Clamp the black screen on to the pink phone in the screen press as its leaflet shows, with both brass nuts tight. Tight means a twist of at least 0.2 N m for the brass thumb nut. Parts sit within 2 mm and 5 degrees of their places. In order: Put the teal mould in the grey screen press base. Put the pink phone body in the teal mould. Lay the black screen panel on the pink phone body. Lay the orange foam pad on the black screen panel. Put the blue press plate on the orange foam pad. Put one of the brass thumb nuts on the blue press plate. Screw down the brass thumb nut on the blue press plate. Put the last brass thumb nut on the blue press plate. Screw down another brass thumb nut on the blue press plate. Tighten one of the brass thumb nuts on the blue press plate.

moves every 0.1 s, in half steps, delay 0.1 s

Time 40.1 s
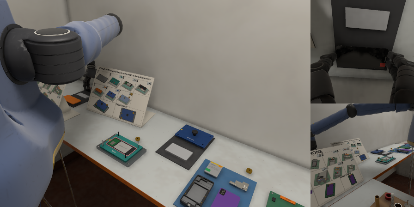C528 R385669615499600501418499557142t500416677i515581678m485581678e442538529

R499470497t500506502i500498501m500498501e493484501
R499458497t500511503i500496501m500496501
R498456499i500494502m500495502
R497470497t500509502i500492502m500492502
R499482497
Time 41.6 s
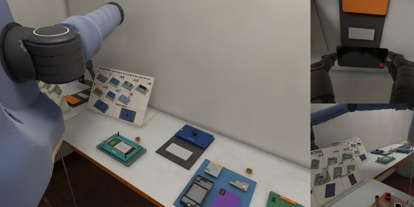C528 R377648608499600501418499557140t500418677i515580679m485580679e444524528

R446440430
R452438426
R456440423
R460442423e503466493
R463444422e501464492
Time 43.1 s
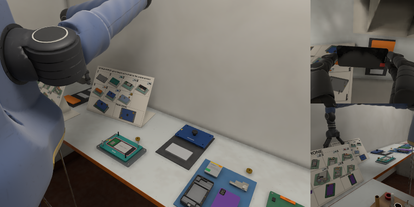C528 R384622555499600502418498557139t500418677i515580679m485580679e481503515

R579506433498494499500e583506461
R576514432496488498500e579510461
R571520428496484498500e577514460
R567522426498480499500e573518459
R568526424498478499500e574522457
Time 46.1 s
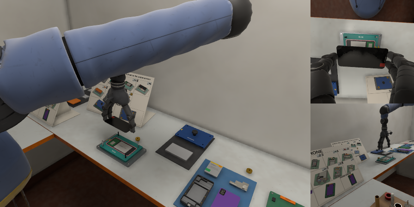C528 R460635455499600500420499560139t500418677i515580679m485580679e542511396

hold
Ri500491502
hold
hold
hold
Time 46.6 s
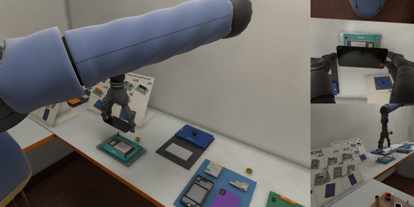C528 R459634454499600500420499559139t500418677i515580679m485580679e542510396

R499508497
R500522496
R500544494500498500500
R503560493
R503570493e507544505
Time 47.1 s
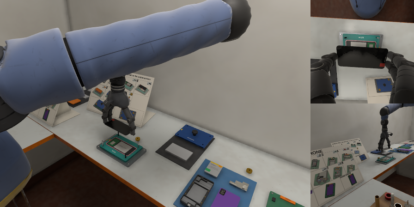C528 R460639453499600500419499559139t500417677i515579679m485580679e543514397

R502572494e503544508
R500566496503498499500e503542508
R498556495
R497544497
R497534497
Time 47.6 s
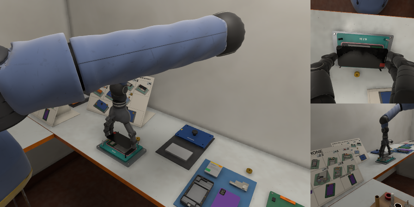C528 R461658453499600500419499558139t500417677i515579679m485580679e543524401

R498520499
R498510499
hold
hold
hold
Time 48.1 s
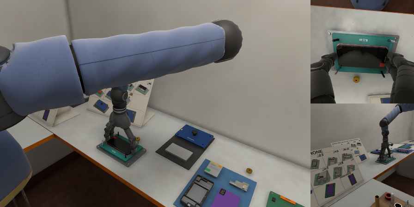C528 R461664452499600501419499558139t500417677i515579679m485579679e543529402

hold
R496498498500502500500
R496500500
R496500500
R496500498t500506501i500494501m500494501
Rt500502500i500498500m500498500
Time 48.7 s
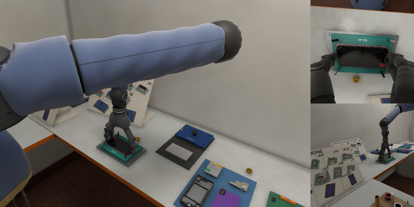C528 R461664453499600501419499559139t500417677i515579679m485579679e543529402

Rt500499500i500501500m500501500
Rt500499500i500503500m500503500
Rt500497500i500504500m500504500
Rt500496500i500504500m500504500
Rt500495500i500505500m500505500
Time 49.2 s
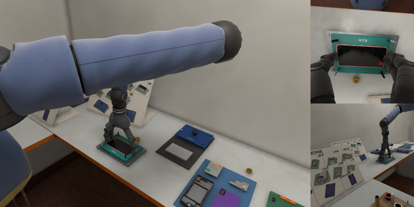C528 R461664452499600501419499559148t500413677i515584678m485584678e543529402

Ri500504500m500504500
Ri500503500m500503500
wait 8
R499484497
R499470497t500498500i500502500m500502500
R498450499500492500500e503468486
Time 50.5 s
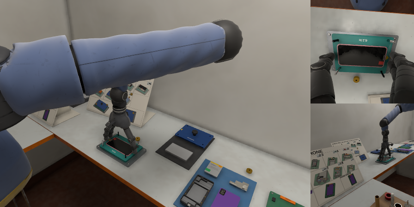C528 R461662452499600501419499559152t500410677i515588678m485588678e543529402

R498438499500480500500e502458484
R497438501498456499500
R496448498498432499500
R497456501498414499500e499470493
R498462499498404499500e499470493
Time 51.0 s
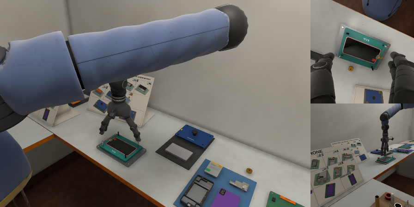C528 R461649452499600501403499523152t500408677i515591678m485591678e543519399

R496466498498400499500e498472495
R496466498500400500500e497472492
R496464498500402500500e500474489
R498464499500402500500e497474490
R498468499500404500500
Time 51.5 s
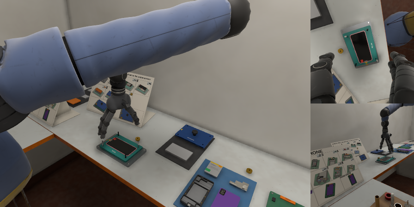C528 R460640452499600500422499437152t500408677i515591678m485590678e542511397

R497470501501412498500
R498476499501434498500
R496482498500458500500e501490492
R496490498500480500500
hold
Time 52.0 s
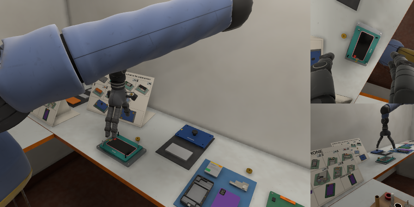C528 R461634452500600500473500404152t500408677i515590678m485590678e541506396

hold
R498498499500500500500 B501500501
B507499510
B518496525
B529494541
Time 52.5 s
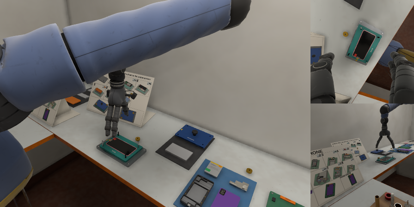C528 R459634456500600501476501403152t500408677i515591678m485591678e541505399

B537493551
R498502504498500499500 B540493555
B537493552
R495492491 B530494542
B519497526
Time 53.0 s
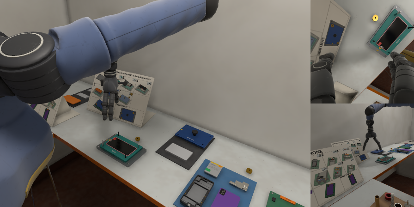C528 R444635491500600499494499400152t500408677i515590678m485590678e535505447

hold
hold
hold
hold
hold
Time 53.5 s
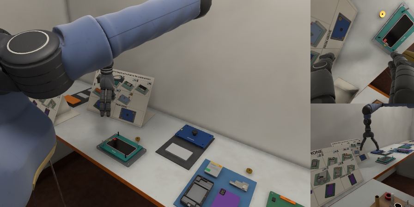C528 R441634494500600500497500400152t500408677i515590678m485590678e532505459

hold
hold
hold
R487494510500492500500
R476492527500480500500
